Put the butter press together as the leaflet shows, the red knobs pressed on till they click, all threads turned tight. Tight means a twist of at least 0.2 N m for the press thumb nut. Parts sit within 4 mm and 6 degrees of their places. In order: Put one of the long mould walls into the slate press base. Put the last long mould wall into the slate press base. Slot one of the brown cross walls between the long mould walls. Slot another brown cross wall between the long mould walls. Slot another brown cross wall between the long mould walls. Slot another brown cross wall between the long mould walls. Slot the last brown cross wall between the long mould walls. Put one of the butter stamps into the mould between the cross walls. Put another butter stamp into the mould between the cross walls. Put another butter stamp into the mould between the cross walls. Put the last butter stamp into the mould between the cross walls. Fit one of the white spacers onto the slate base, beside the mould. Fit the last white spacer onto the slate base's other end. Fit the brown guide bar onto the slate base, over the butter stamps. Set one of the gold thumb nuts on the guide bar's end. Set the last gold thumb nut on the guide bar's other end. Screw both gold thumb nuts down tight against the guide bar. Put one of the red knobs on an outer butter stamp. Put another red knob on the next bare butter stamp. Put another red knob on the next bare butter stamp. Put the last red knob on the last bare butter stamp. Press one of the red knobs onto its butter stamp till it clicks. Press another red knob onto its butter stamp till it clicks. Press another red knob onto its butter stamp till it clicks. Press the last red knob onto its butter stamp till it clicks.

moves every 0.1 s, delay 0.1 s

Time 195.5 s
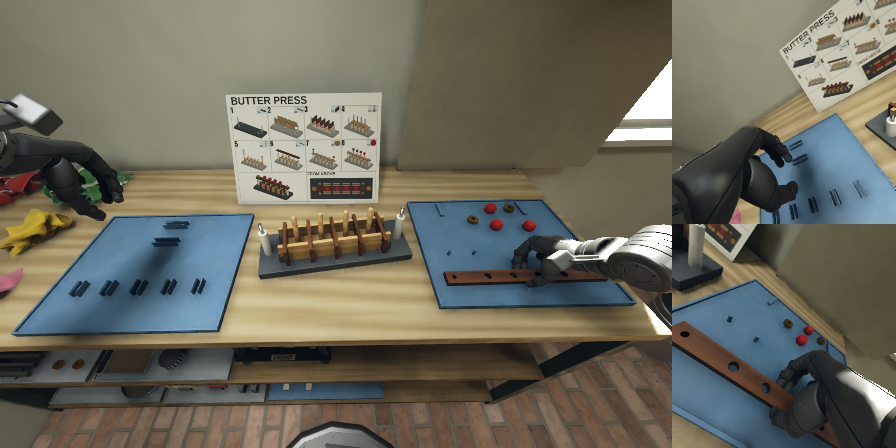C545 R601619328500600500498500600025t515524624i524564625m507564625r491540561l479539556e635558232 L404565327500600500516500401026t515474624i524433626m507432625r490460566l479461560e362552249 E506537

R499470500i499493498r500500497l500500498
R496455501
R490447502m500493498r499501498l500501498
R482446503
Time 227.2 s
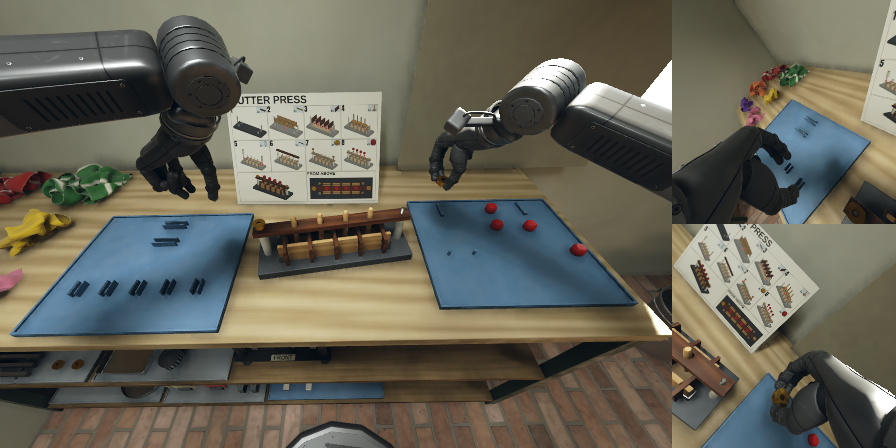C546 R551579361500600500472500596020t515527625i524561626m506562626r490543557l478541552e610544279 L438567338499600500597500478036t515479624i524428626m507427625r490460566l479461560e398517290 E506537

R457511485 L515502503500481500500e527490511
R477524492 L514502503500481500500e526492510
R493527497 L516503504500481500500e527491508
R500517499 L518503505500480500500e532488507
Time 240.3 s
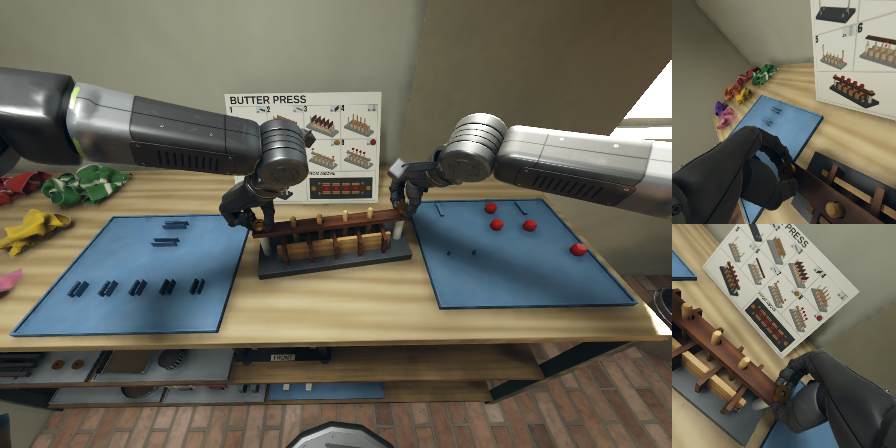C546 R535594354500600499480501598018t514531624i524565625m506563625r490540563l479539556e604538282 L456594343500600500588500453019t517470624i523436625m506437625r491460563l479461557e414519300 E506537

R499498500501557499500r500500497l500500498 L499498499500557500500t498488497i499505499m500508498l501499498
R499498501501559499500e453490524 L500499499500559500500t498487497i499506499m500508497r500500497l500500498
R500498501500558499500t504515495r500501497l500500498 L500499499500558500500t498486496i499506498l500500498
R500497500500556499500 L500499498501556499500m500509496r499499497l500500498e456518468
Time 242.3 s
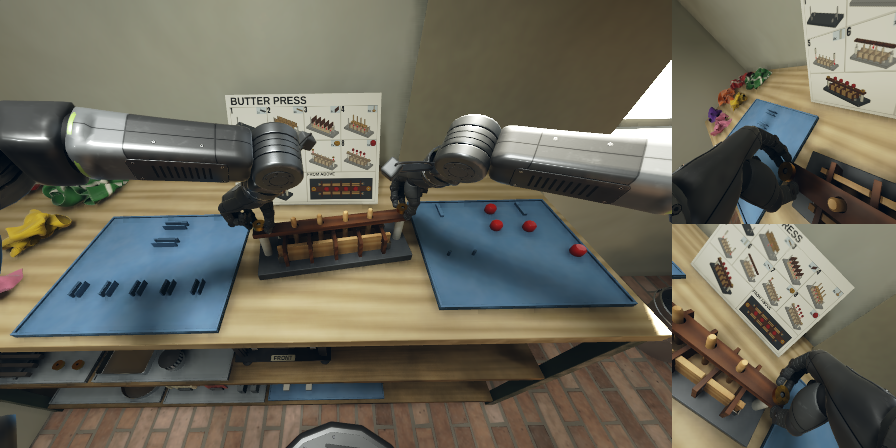C546 R534594354501600499463501593027t515526624i524568625m506568625r490540565l479539559e604537282 L456594343500600500595500468028t515475624i523432625m506432625r490460565l479461558e412525302 E506537

R500498500501459501500 L500498499500458500500e533485506
R500499499500459501500t500505500i500495500m500495500e501527504 L500498499500459500500t500495500r500500501
R500499499500468501500t500501500i500499500m500499500e498529506 L500499499500469500500t500501500i500501500m500505500e518499505
R499499499500483501500t500506498i499497499m500497499 L499499500500484500500
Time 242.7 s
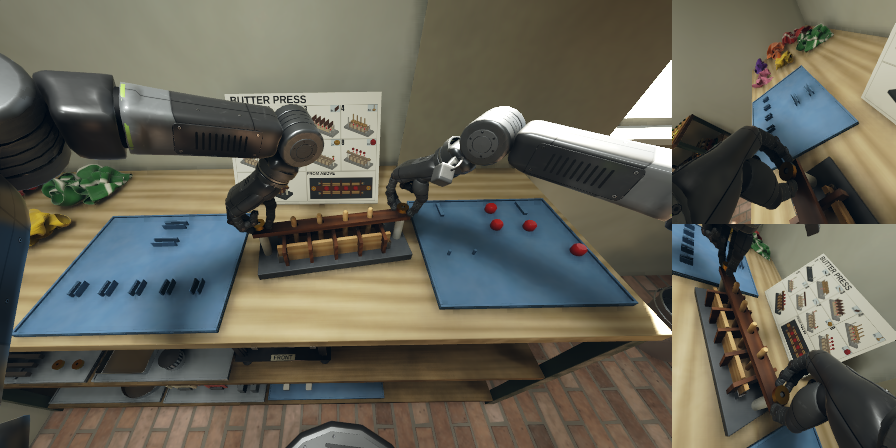C545 R535594355500600500423500564021t515528625i524565626m506564626r490540566l479539559e606543282 L456594343500600500598500518021t514472625i524436626m506436625r490460566l479461560e421522304 E506537

Rt501512497i499493498m500495498r500500497l500500497 Lt501497499i500502499m500500499
Ri499494498m500496498l501500497 Lt501489498i500505499m500502499r500500499l500500499
R499499499t501512497i499493498m500495498r500500497 Lt501483496i499507498m500505497r500500497l500500497
R499499499500503500500t502514496i499492498m500494498r500500497l501501498 L500499499500503500500
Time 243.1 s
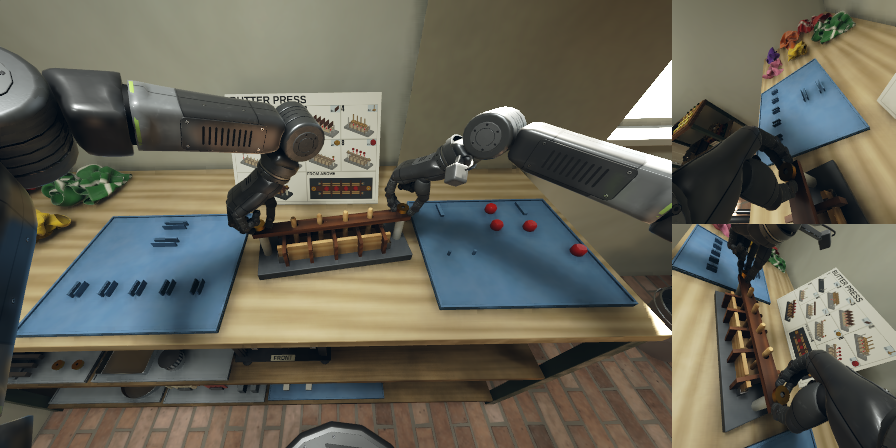C546 R534594355500600500418500558019t515530624i523564625m506563625r490540563l479539557e605547283 L456594343500600500597500526019t514471625i524437625m506437625r490460565l479461559e423522304 E506537

R500499499500517500500t501512497i499493498m500495498l500500498 L499499499500516500500t501488497m500505498r500500497l501500497
R500499499500532499500t502511497r500500497l500500498 L499499499500532500500r500500497l501499498
R499499499500540499500r500500497l500500498 L499499499500540500500l501499498
R499499499500543500500t502511497l500501498 L499499499500543500500t501487496r500500497l500500498e481491489
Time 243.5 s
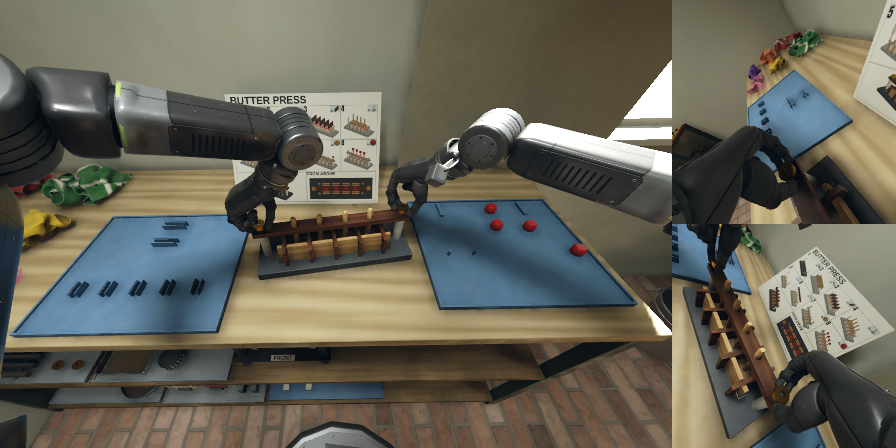C545 R535594355500600500444500583019t514530624i524564625m506563625r491540559l479539554e606542282 L456594343500600500599500489019t515471625i523437625m506438625r490460561l479460555e418520302 E506537

R499499499500545500500t502513496i499493498r500501498l500501498e488490508 L499499499500544500500t501486496m500505498l500500498
R499499499500549500500t503515496i499492498m500494498l500501498 L499499499500549500500t501485496i499507498r500499497l500500498
R499499500500554500500t503516495r499501498e470490519 L499499499500553500500t501484496i499508498m500506498l500499498e459500479
R499499500500558499500r499501499l500501499 L500499499500558499500t501484495i499509497r500499498l500499498
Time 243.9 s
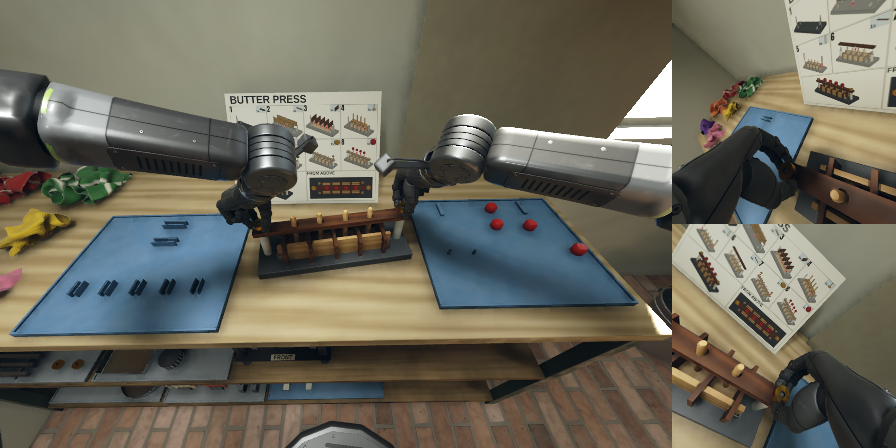C546 R534594355499600500509500600018t514530624i524563625m507562625r490541557l479541552e599538286 L456594343500600500570500429018t515471624i523436625m506438625r490459558l479460553e406518296 E506537

R499499500500560499500l500501499 L500499499500559499500r500499498
R499499500500558499500r500502499e451497523 L500499499500557500500m500507497l500499499e449527472
R500498500500556500500 L501499499501555500500
R500498500500552499500t502509498i499496499m500497499r500501500 L501499499501551500500t500492498i499505499m500504499
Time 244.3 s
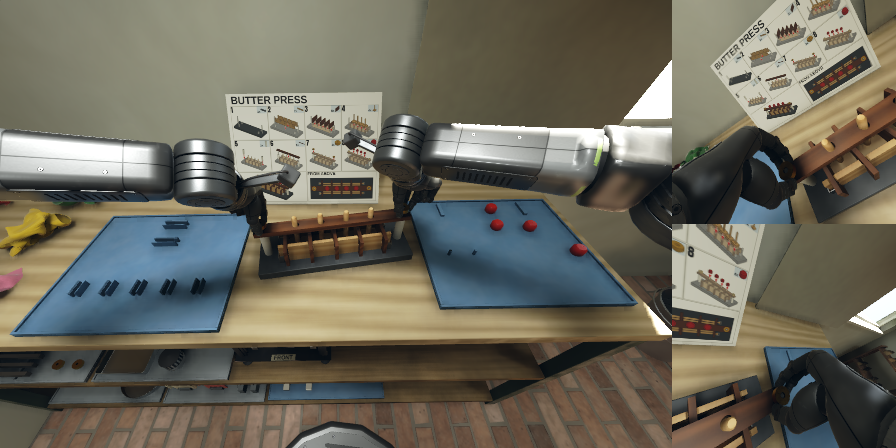C545 R535594355500600500578500562018t513529624i524563625m507562625r490543556l478542551e581536295 L457594343500600500497500400018t515470624i524436625m506437625r490459556l478458551e386527285 E506537

R500499499499547500500t501501500i500499500m500499500r500499501e457502513 L501498499500546499500t500499500i500501500m500501500l500501500
R501499499499542500500t501499500i500501500m500501500e460494508 L501499499500541500500t500501500i500499500m500499500r500500501
R501498499500525500500t502499500i500502500m500501500r500499500e472487503 L501499498500525500500t500501500i500499500m500498500
R500498499500496500500t502499500i500503500m500502500 L501499498500496500500t500502500i500498500m500498500e498510502
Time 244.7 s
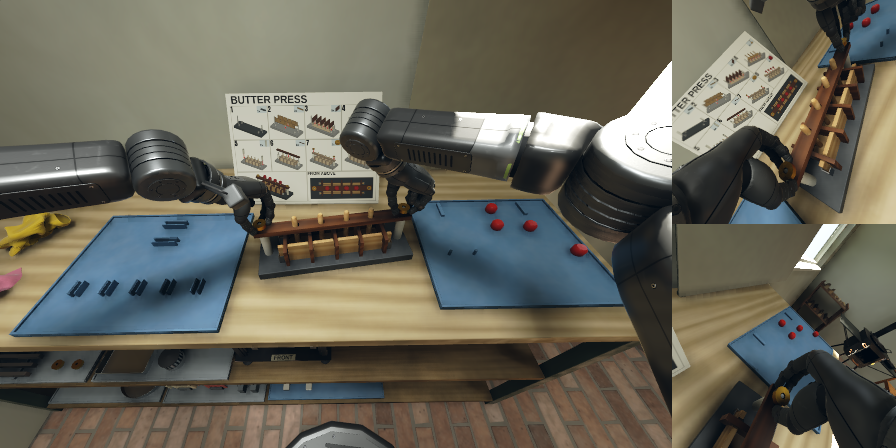C546 R535594355501600500599499512022t512527625i524564625m507564626r490542557l478542551e567535299 L457594343500600500445500416022t515472625i524434626m506436625r490459557l478459551e380532278 E506537

R501499499499471501500t501498500i500503500m500502500 L501499498500471500500t500503500i500498500m500497500e503514510
R502499498499458501500i500503500m500503499 L501498499500457500500i500497500m500497500
R501500498500451501500 L501499500500450500500
R500499499500445501500t501500500m500502500r500499504l500499501 L501498500500445500500i500499500
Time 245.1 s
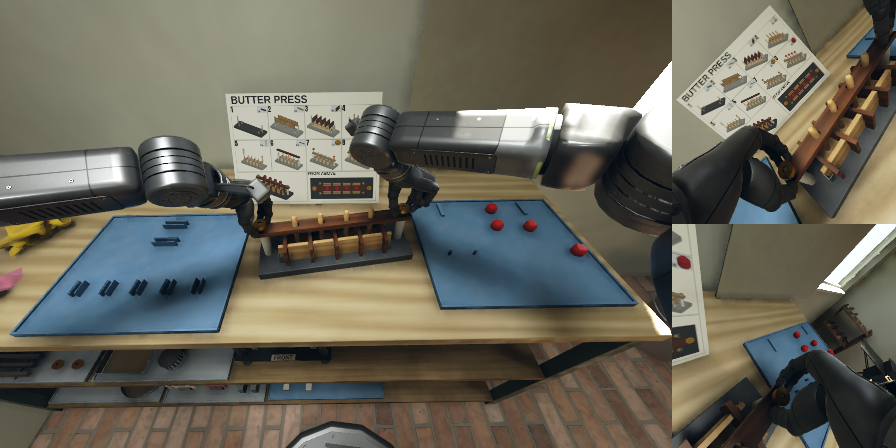C546 R535594355500600500580500560027t514525625i524567625m507567625r490542556l478542551e579531295 L457594343501600499494499400028t515475625i524431626m506432626r490459557l478459551e384534284 E506537

R500499499500443500500i500501500l501498505 L501499499500442501500r500501503l500500503e544484535
R501498499500442500500l500499504 L501498500500441502500r500503503l501501503
R501498498500441501500r500500505l500499503 L501498500500441502500r500501506l501501506e550490532
R501499499500445501500l501498503 L501499499500444501500e546494526
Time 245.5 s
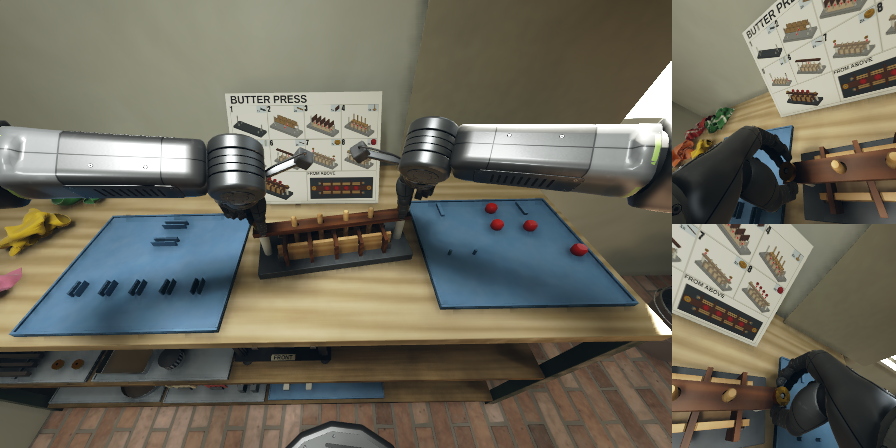C546 R535594355501600500521500598028t514525624i524568625m507568625r490541560l478540555e593532289 L456594343501600500561499421028t515475625i524431626m506432626r491461560l478460554e396529295 E506537

R500499499500450501500r500500504l501498503 L500499499500450501500r500500503l500501504e543487518
R500499500500456501500t501501500i500499500r500500503l501500504 L500498499500456501500t500499500i500502500m500501500r499499503e540481511
R500498500500459502500t501506500i500495500m500495500 L499498499500458501500t500494500i500506500m500506500l500500502e534485508
R500500499500459501500 L500499499499458501500i500506500e529492507
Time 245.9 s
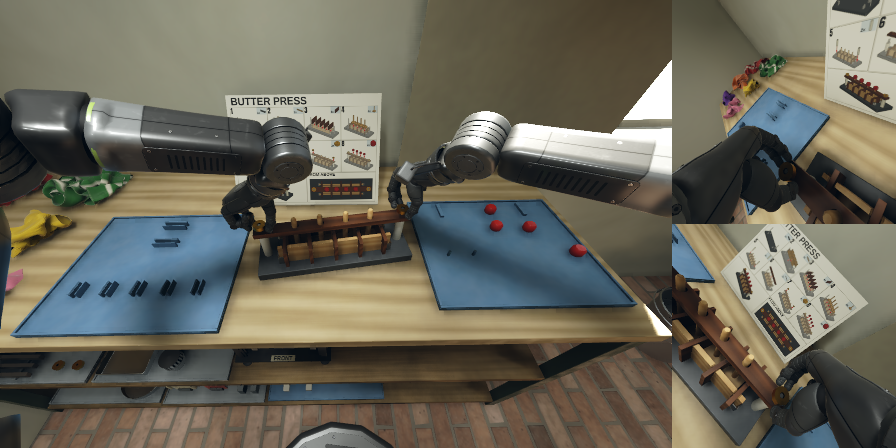C546 R534594354501600500448501585025t515527625i524567625m507567625r490540566l479539559e605539282 L456594343500600500599500485025t515473625i524433626m506434626r490460565l478461559e416523303 E506537

R500498500500460501500t500505500i500495500m500495500e501528504 L500498500499460500500t500495500i500507500m500506500r500500501
R500500499500482501500t500502499i500499499m500499499 L500499499500483500500t501498499i499503499m500501499
R500500499500514501500t499508498i499497499m500497499r500500498l500500499 L499499499500515500500t502492498i499505498m500504498r500500499l500500499
R500498499500535500500t500514495i499495498m499495497r500500497l500500497 L499498499500536500500t502486496i498507497m500506497r500500497l501500497
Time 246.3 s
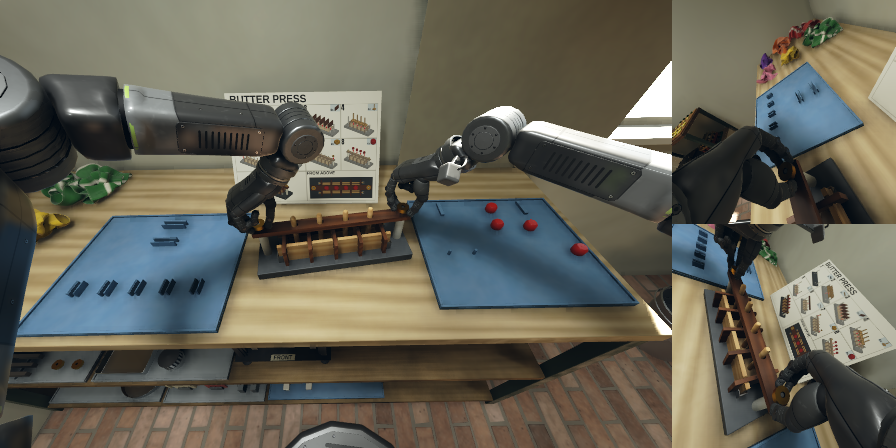C546 R534594354500600500429500571021t516529625i524565625m507565625r490540566l479539560e606544281 L456594342500600500600500509020t515471625i524436626m506437625r490460566l478461560e420523303 E506537

R499498499500542500500t500512497i499495499m499495498e494476500 L499498499500542500500t502483495i499509497m500507497
R499498500500543499500t501512497i499494499m500494498r500500497l501500497 L500498499500543500500r500500497l501499497
R499498500500544499500t501513497i499493499m500493498r500500497 L500498499501544500500t500484495i499510497r500500497l501500497
R500499500500549500500t502515496i499493498l501501498 L500498499501549500500
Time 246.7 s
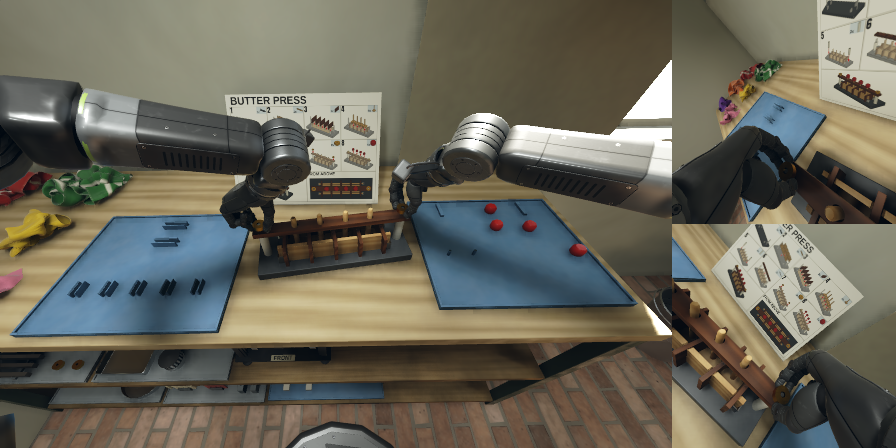C545 R535594355500600499473501596019t514530624i524564625m506564625r490540563l479539556e604538282 L456594343500600499591500458018t516470624i525436625m506438625r490460563l479460556e413521301 E506537

R500499500501556500500t502516495m500493497r500500497l500500498e464487521 L500498499500555499500r500500497l500500498e456502476
R500498500500559499500t503516495l500500498 L500498499500558499500
R500498500500560499500r500500497l500500498 L500498499500558500500m500507497r500499497l500500498e452512469
R500498500500557499500 L500498499501556500500
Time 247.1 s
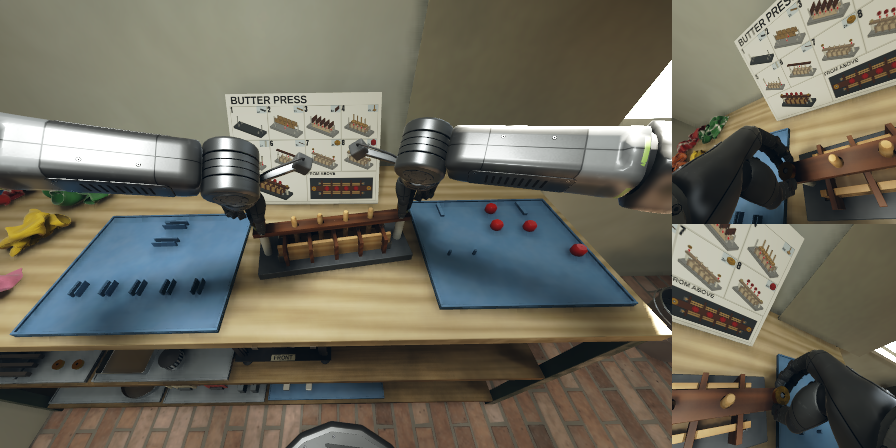C546 R535594355499600500557500582019t514529624i524562625m506563625r491540559l479540553e587533292 L457594343500600500525500403018t515470624i525437625m506438625r490460559l479460554e392524289 E506537

R500498499500554499500t503514496i499496498m500495498e451503519 L500498499500554500500t501488497i498507498m500506498l500500498
R501498499500549500500t501505499i500498500m500498500r500500501 L501498499500549499500t500495499i499503499m500502499r500500501l500499500
R501498499500544500500t501499500i500501500m500501500l500500501 L501498498500543499500t500501500i500499500m500499500l500500501e482511483
R501498499499538500500t501499500i500501500e466503507 L501498498500536499500i500499500m500499500
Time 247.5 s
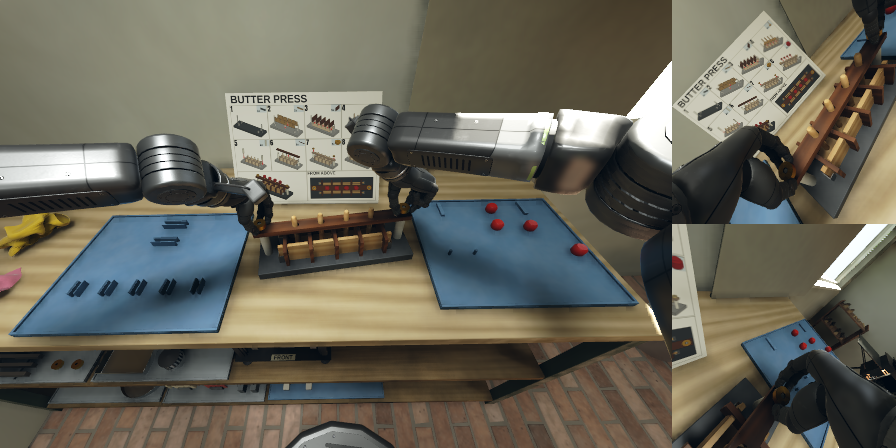C546 R535594355500600501597500526020t513528624i524563625m507564626r491540559l479540553e571535298 L457594343500600500457500410020t516470624i525435626m506437625r490459559l478460553e381530279 E506537

R500499498499511500500t501499500i500503500m500501499e484492501 L501498499500511500500t500502500i500499500m500498500e495509498
R501498498500481500500t501498500i500503500m500502500 L501499498500481500500t500502500i500498500m500498500e500516507
R502499498500463500500t501497500i500503500m500502500 L501499498500463500500t500503500i500497500m500497500
R502499499499455500500m500502500 L501499499500454500500t500502500i500497500
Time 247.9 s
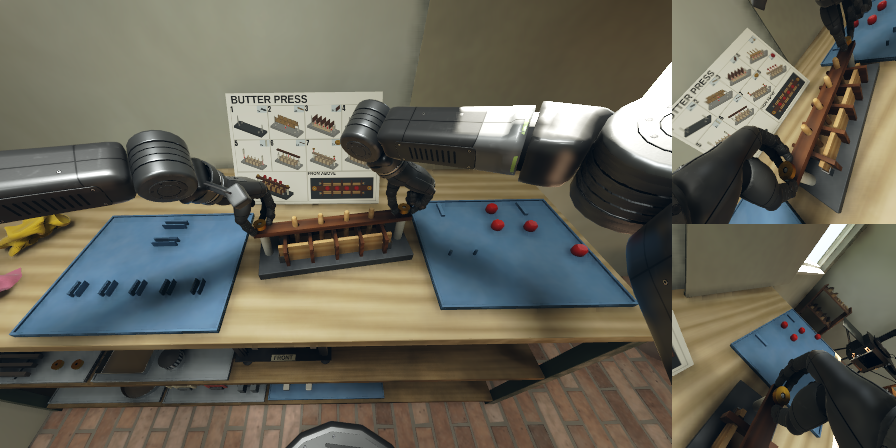C546 R535594355500600501596499530025t514526624i524566625m507566625r491540559l479540554e569532297 L457594342500600500461500408024t516472624i525433626m506434626r490459559l478460554e380533279 E506537

R500500499499449501500r500500502l500500502 L501498500500449500500
R500499499500445501500t501500500r500499503l500500503 L501499500500445501500m500499500r500500502l500500502
R501499499500443501500r500500502l500500503 L501499500500443501500i499500500r500500504l500500503
R501499499500441501500i499501500r500500502l500500503e547508477 L501499499500441501500i499501500l500500503e551488534
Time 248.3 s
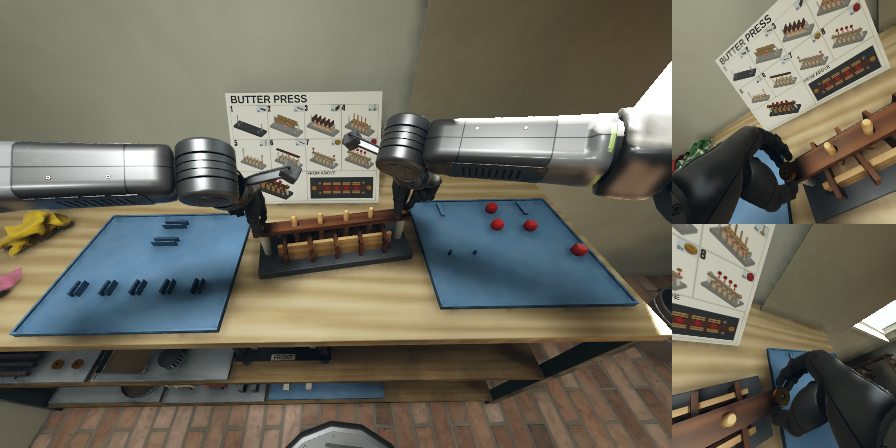C546 R535594355500600500543500590028t515525624i524568625m507568625r491539562l479540556e590531290 L456594343501600500541499409028t515474624i525431626m506432626r490459561l478460555e393530292 E506537

R501500498500441501500r500500502 L501499499500440501500r500499503l500500503
R500498498501447501500l500500502 L501499499500446502500r500500502e544492523
R500499499500453501500r499500502 L500500499499452501500r500500502e541491517
R500499500500457501500t500503500i500498500m500498500r499501502l500499501 L499498499499457501500t500497500i500504500m501503500r500501502l501501502e537484510
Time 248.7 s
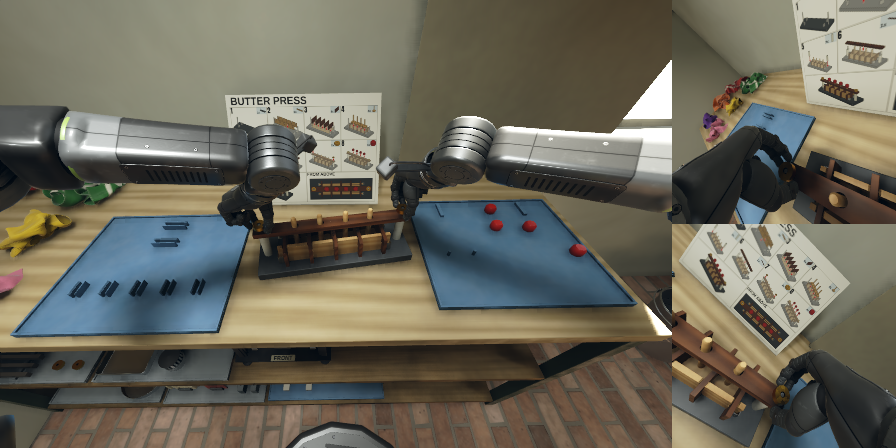C545 R534594355501600500477500597028t515525624i523568625m507568625r491539564l478540559e601535284 L456594343500600501589500455027t515474624i524432626m506432626r490459564l478460558e407528301 E506537

R500499500500458501500t500506500i500496500m500495500 L499499499499458500500t500495500i500506500m501505500e535484507
R500499500500460501500 L500498499500459500500i500507500m500505500l501500501e528491506
R500498500500464501500t500502500i500496500m500495500r500500501e499529506 L500498499500463500500t500501500i499507500m500506500e522496506
R499499499500477501500i500501500m499500500 L499499499500477500500t500497499i499503499m500503499
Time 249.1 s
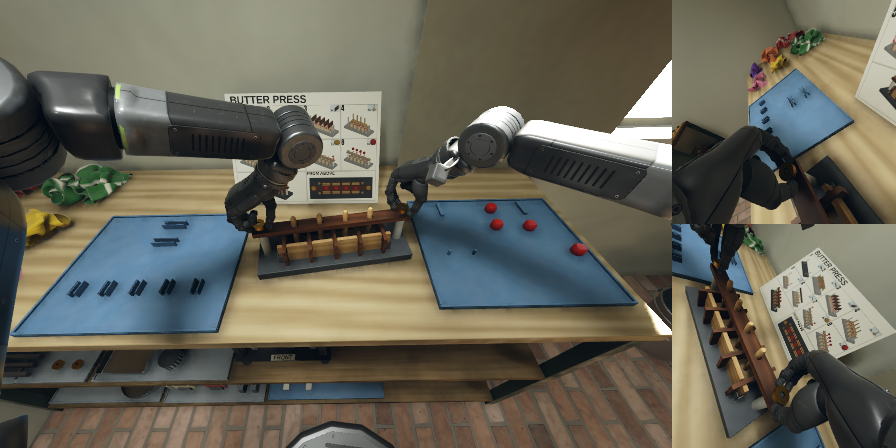C546 R535594355501600500427500569022t515528625i523566625m507564625r490540566l478539559e606541282 L456594343500600500599500513021t515472625i525436626m506435626r490460566l479461560e420522304 E506537

R499499498500490501500t500507498i500497499m500498499r500500499 Lt501490498i499505498m500505498r500500498l500500498
Rt501514496i499495498m500496498r500500497l501501498 Lt502483495i499506497m499507496r500500497
Rt502517495i499493498m500494497l501501497 Lt502483495i499507497l501500497
Rm500493497r500500497 Lt501483495i498509497m500509496r500500497
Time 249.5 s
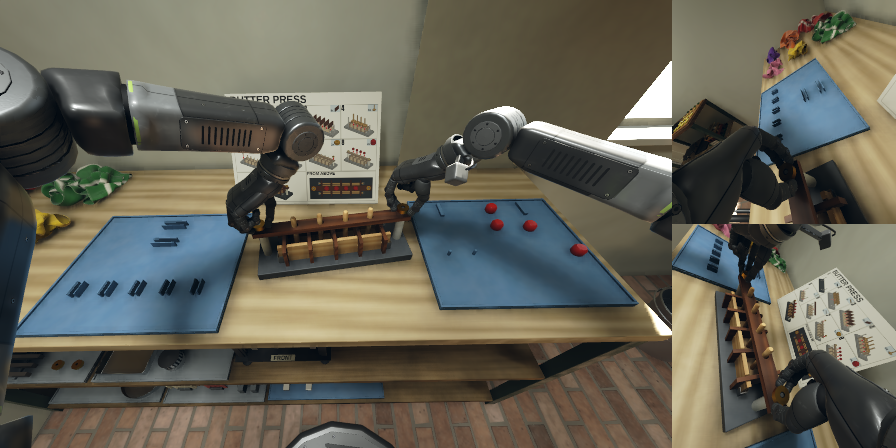C546 R534594354500600500418500557019t515530624i523565625m506563625r490540564l479540558e605547283 L456594343500600500597500526018t515470624i525438625m506437625r490460563l479461557e423522304 E506537

R499499499500511500500i499493498r500500497l501500498 L500499499500511500500m500509497r500500497l501499497
R500499499500527499500r500500497l501500498 L499499499500526500500r500500497e492494495
R500498499500538499500r500500497l500500498 L499498498500538500500r500500497l500500498
R499498499500541500500r500501497l500500498 L499498498500542500500r500500497l500500498
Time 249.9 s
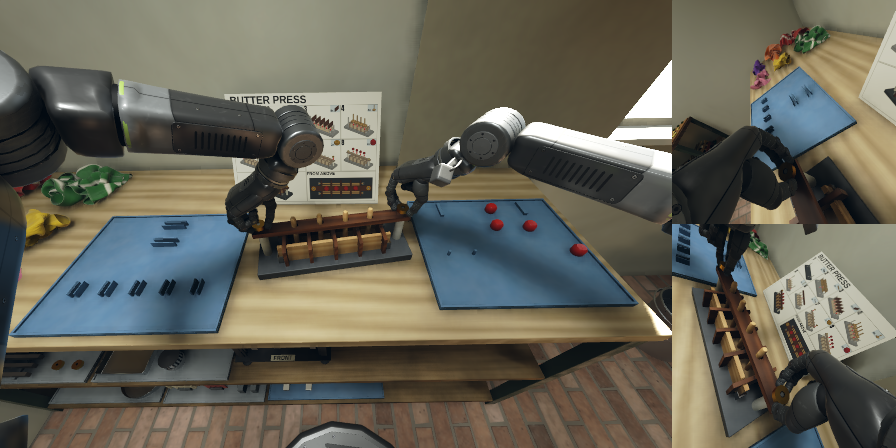C546 R535594355500600500440501580018t515530624i523564625m507563625r490540560l479540555e606542281 L456594343500600500600500495018t516471624i524438625m506437625r491460560l479460554e419520302 E506537

R499499499500543500500e491490505 L500499499500543500500e479492488
R499499499500545500500r500501497l500501498 L500499499500545500500
R499499499500551500500 L500499499500550500500t499484495r499499499l500499498
R499498500500556499500e464488522 L500499499500556500500e456502477
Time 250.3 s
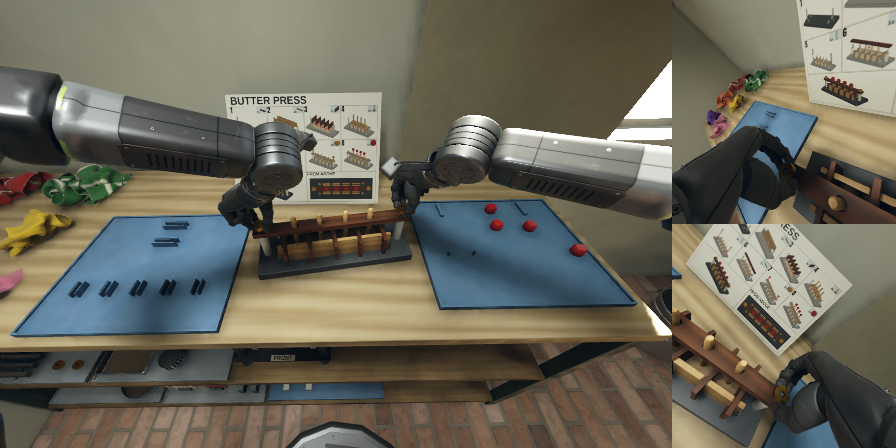C545 R535594355499600499490500599018t514530624i523564625m507563625r490541558l478540553e603539283 L456594343500600500583500444018t516470624i524438625m506437626r491460558l479460553e412518299 E506537

R499498500500559499500r500501499l500501499 L500499498500559500500
R500498500500559499500e451493524 L500499498500559499500r500499499l500499499e446524471
R500498500500557499500 L500499498500557499500
R500498500500554499500t503513497i499495499m499495499r500501499 L500498498501554499500t499488497i499507498m500507497
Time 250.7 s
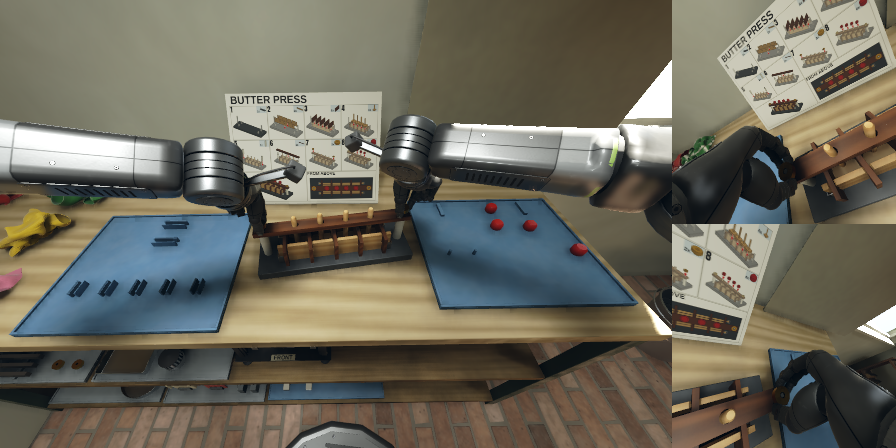C546 R535594355500600500572500569018t513529624i523563625m507562625r490542556l478541552e583535294 L457594343500600499506499400018t516470624i524438626m506437626r490459557l478458551e389525286 E506537

R500498499500550499500t502505499i500499500m500498500r500501500e456507515 L500498498501549499500t500495499i499503499m500503499
R501499499499545500500t501500500i500501500m500501500r500499500e459499510 L500499498501544499500t500501500i500499500m500499500r500501501l500501500
R501499499499537500500t501499500i500502500e463490505 L500499499500536500500t500501500i500499500
R501498499500511500500t501499500i500502500m500502499r500499500 L500499499500511500500t500502500i500499500m500499500e494512498
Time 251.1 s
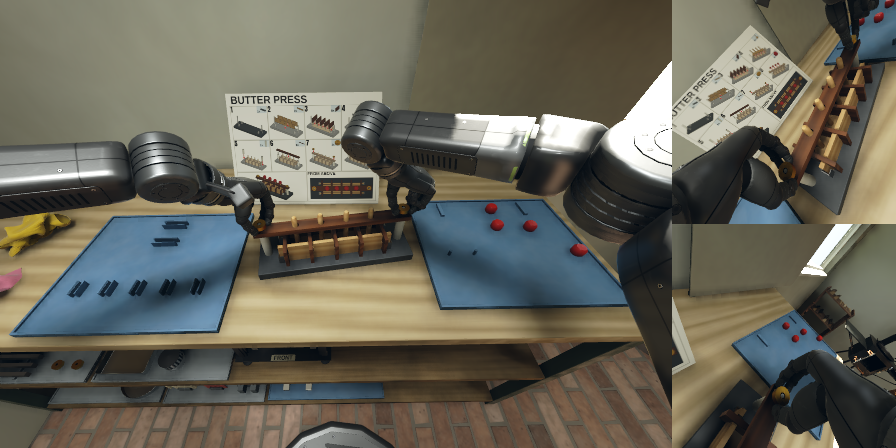C546 R535594355500600500598500519021t512528624i523564625m506564625r490542556l478542551e571536298 L457594343500600500452500412021t516471624i524436626m506435626r490459557l478459551e381530279 E506537

R501498499500482500500t501499500i500503500m500502500 L501498499500482499500t500503500i500499500m500498500e500514506
R502499498499463501500t501499500i500501500 L501498499501463499500t500504500i500497500m500497500e506510512
R501499498499455501500m500501500 L502499499501454500500t500502500
R501499499500449500500i500499500 L501499499500449500500
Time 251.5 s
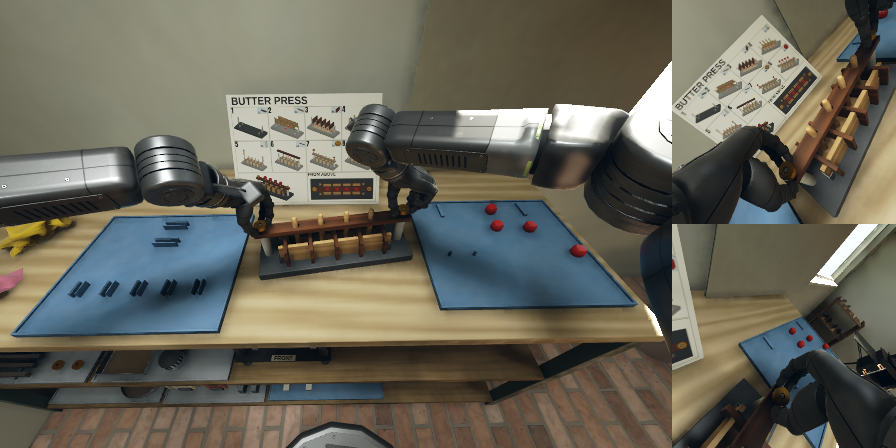C545 R535594355500600500586500552025t514526624i523566625m506566625r490541556l478542551e576531296 L457594343500600500485500401028t516475624i525432626m506432626r490460557l478459551e382534283 E506537

R500500499500446500500t501499500i500501500m500502500r500499502l501498502 L501499500500446500500m500499500l501500501e538485532
R501499499500443501500r500498503l501498503 L501499500500443501500i499499499m500500499r500500502l501501503
R501499499500442501500m500501500r500499502e547508477 L501498500500441501500r500499505e550486533
R501499499500442501500r500500502l500499502 L501498499499441501500t499500500r500500505l500501505
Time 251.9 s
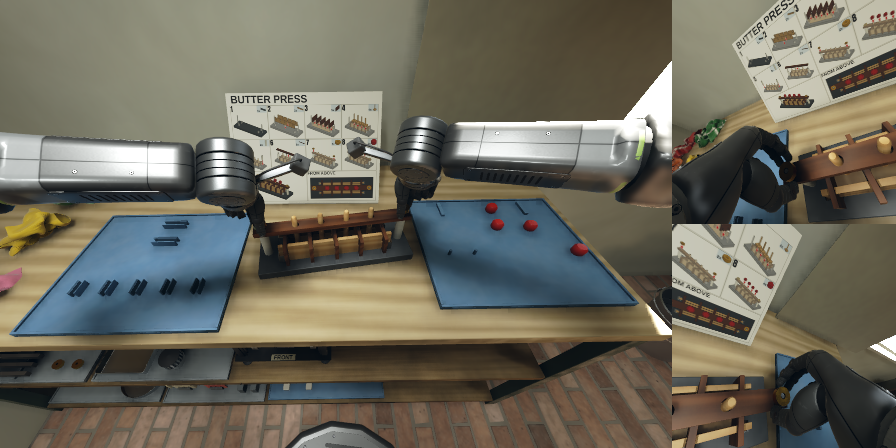C546 R535594355500600500523500597027t514526625i523567625m506568625r490540559l479540554e595532287 L456594343501600501559500419028t516475624i524432625m506432625r490459560l479460553e398529296 E506537

R500498498500446501500r500501504l500500502 L500499498499446501500r500500503l500501504e545492523
R500499499500453501500r500500505l500500502 L500500498499452501500r500500502e540489516
R500498500500457501500t500504500i500499501m500498501r500500506l500500505 L500499499499456501500t500497500i500501500m500503500r500500504l500500503e537484510
R500499500500459501500t500506500i500497501m500496501 L500499499499459501500t500495500i500504500m500505500e533486507
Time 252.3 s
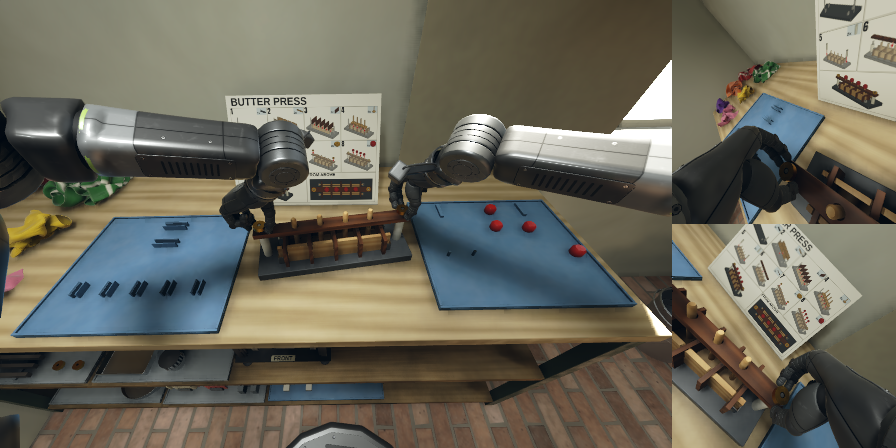C545 R534594355501600500462501593027t515526624i523567625m506568625r491540563l478539556e603536283 L456594343500600500595500469028t515475624i524431625m506432625r490459563l478461557e410526302 E506537

R500499500500459501500i500496500m500495500 L500498500500459500500t500495500e528491506
R500498499500467501500t501500500i500494500m500494500e500528505 L500498500500467500500t500498500i500504500m500505500
R500499499500495501500t500502499i500498499m500498499 L499499499500495500500t501501500i500504500m500502500
R500500499500524500500t500510498i500496499m500497499r500500499l501500499 L499500499500524500500i500502501m500500499
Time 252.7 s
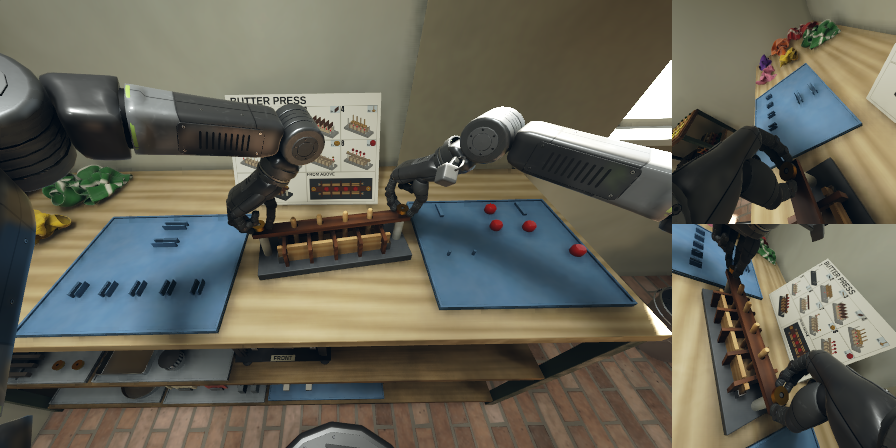C546 R534594354500600500425500566021t515527625i524564626m507563626r491540566l478539560e606545282 L456594342500600500599501515022t514472625i524435625m506436626r490459566l478461559e421523304 E506537

R500498498500539500500t500516496i499495498m500495497r500500497l501500497 L499498499500540500500t501492498i500501499m500502498r500500499
R499498498501543500500t501519495i499492498m499492497e491474502 L499499498500544500500t501485496i499503498m500505498r500500497l501500498
R499499500500544500500m499491496r500500497l501500497 L500499499500544500500t501482495i499506497m500508497
R499499500500548499500t503516495r500500497l501500497 L499499499500547500500t501485496i499508498m500507498r500500497l501499497
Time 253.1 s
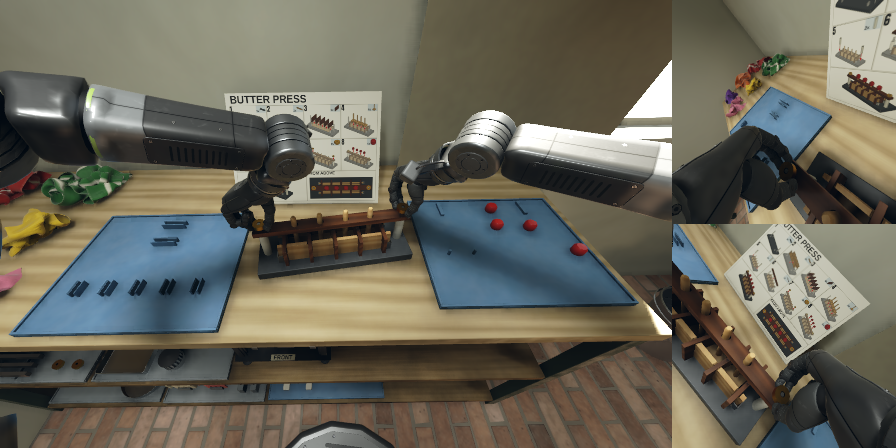C546 R534594354500600500465500594019t514530625i524564625m506564626r491540564l479539557e605539282 L456594342500600500594500465019t516470624i524435625m506437625r490459564l479461558e415521301 E506537

R500499500500554500500e468485518 L499498500500553499500t500486496r500500497e460501479
R500498500500558500500r499500497l500500498 L499498500500557499500r500500497l501500498
R500498500500559499500r499500497l500500498e452491524 L500498499501559499500r500500497l500500498e452510470
R500498500500558499500 L500499499501557500500r500500497l500500498
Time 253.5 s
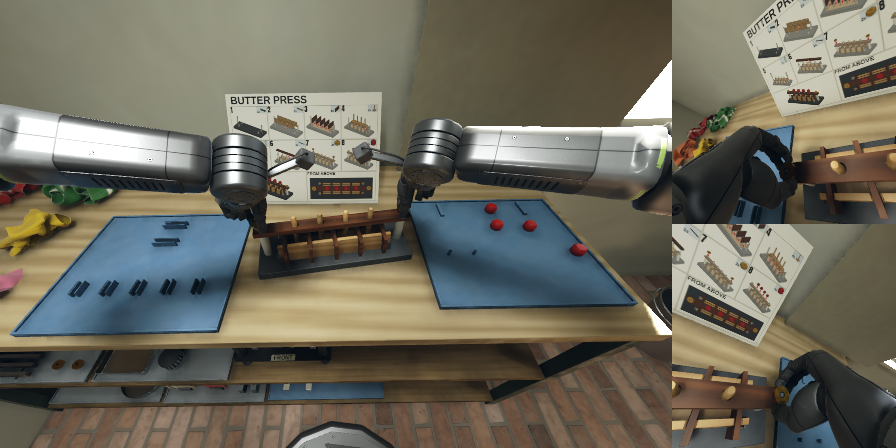C545 R535594355499600500548501588018t514529625i524563625m506563625r490540560l479539554e590532291 L456594343500600499535500406018t516470624i524435625m506438625r490460561l479460555e395523291 E506537

R500498500500557499500t504517495m500493498r500501497l500501498e450500520 L501499499501556500500
R500498500500553500500t503510498i499496499m500496499r500500499l500500499 L501499499500552500500t500492498i499504499m500504499r500500499
R500498499500547500500t501501500i500501500m500499500r500500501l500500501 L501498499500546499500t500499500i500501500m500501500r500500501l500500501
R501498499499542500500t501499500m500500499 L501499498500541499500t500501500i500499500m500499500e485511486
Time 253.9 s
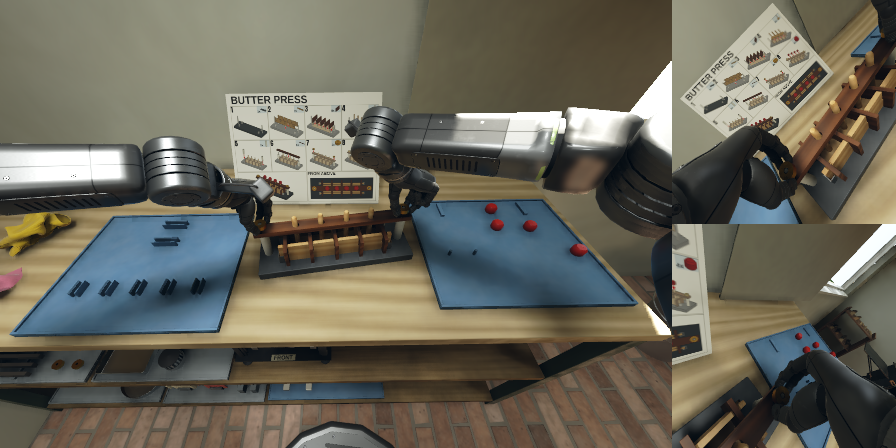C546 R535594355500600501592500540019t513529625i524563625m506563626r490540558l479540552e576533296 L457594343499600500471500404019t516470624i524435625m506437625r490460559l479460554e384528282 E506537

R501499499499525500500t501499500i500502500m500501499e474499505 L501499498500525499500t500502500i500499500m500498500e492508493
R500499498499495500500t501498500i500503500m500502499 L501499498500495500500t500502500i500498500m500498500e497512502
R501498498500471500500t501498500i500503500m500503500 L501499498500471500500t500502500i500498500m500498500e503513510
R502499498500458500500t500497500i500503500m500503500 L501499499500457500500
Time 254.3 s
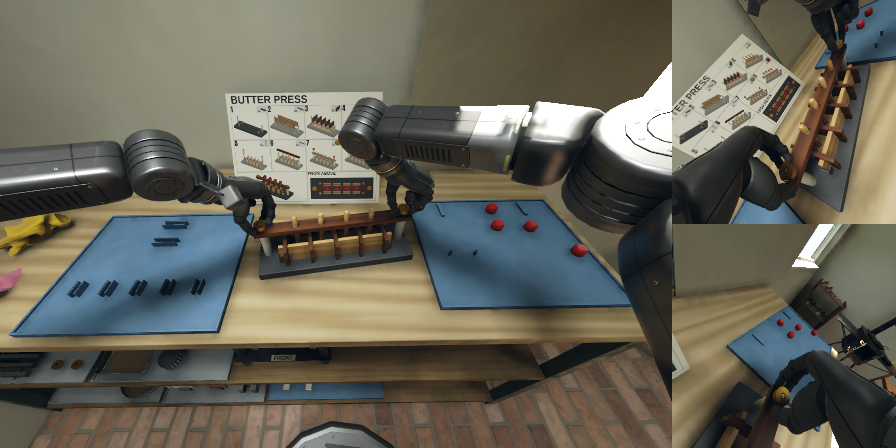C546 R535594355500600500595500530025t514526625i524566625m506566625r490540559l478540554e571531297 L457594343500600500461500408024t516473624i524432625m506434625r490460560l479460555e380534280 E506537

R501500499500452501500i500502500r500500501l501500501 L502498500500452500500m500499499
R500500499499447501500t501499500r500500502l500500502 L501499500500447501500i500501500
R501499499500444501500l500500503 L501499500500443501500e543486535
R501498499500443501500t501501500r500500502l500500503 L501499500500441501500t500501500r500500501
